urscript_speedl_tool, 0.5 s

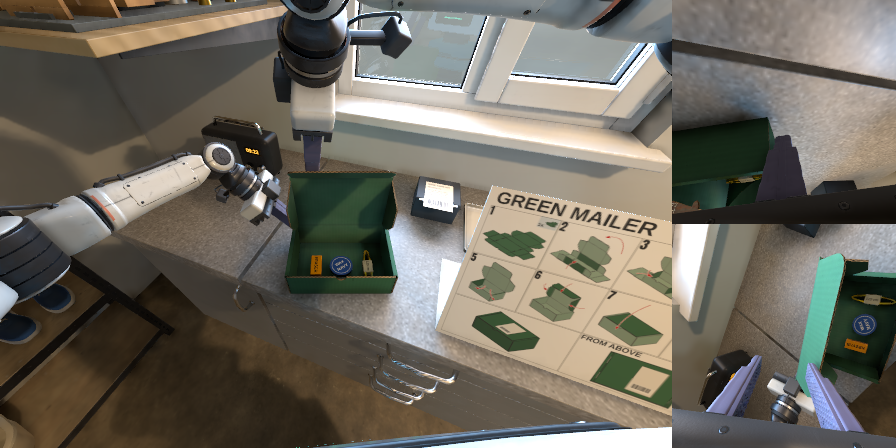R -42 210 385, -11 86 50, 1 50 -86, 63. L -86 462 416, 62 79 0, 0 0 100, 0. Base. Head -5 47. Camera 502, 0 73 68, 100 0 0

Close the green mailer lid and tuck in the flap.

speedl(in_tool([0.004, 0.122, 0.034, -0.23, 0.16, 0.00]), a=5) # right
rq_move(130) # right
speedl(in_tool([-0.002, -0.006, 0.002, -0.01, 0.00, -0.01]), a=5) # left
rq_move(255) # left
set_base([0.000, 0.000, 0.000])
set_head([0.00, 0.00])
